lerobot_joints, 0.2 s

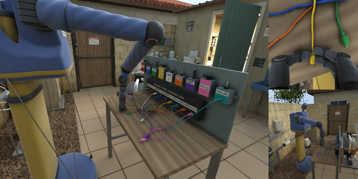R joints 84 20 -126 113 -56 -19 -70, 542 -53 2, 0 0 -100, -36 -93 0, 5, tips 0 -17 158, 15 8 160, -15 14 160. Torso joints 867. Base. Camera 278 -1074 550, 31 89 -33, 94 -33 2
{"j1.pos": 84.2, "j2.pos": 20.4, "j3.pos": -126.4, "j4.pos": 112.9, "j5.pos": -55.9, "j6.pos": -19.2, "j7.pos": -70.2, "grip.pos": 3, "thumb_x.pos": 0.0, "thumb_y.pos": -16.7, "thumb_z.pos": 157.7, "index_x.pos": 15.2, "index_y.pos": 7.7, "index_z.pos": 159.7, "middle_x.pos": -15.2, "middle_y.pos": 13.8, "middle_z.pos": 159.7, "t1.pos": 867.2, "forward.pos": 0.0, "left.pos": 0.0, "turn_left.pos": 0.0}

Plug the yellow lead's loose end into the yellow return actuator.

{"j1.pos": 84.1, "j2.pos": 20.4, "j3.pos": -126.4, "j4.pos": 112.8, "j5.pos": -55.7, "j6.pos": -19.2, "j7.pos": -70.4, "grip.pos": 0, "thumb_x.pos": 0.0, "thumb_y.pos": 2.8, "thumb_z.pos": 146.2, "index_x.pos": 15.2, "index_y.pos": -8.3, "index_z.pos": 150.0, "middle_x.pos": -15.2, "middle_y.pos": -3.0, "middle_z.pos": 150.9, "t1.pos": 867.0, "forward.pos": 0.2, "left.pos": 0.1, "turn_left.pos": 0.0}
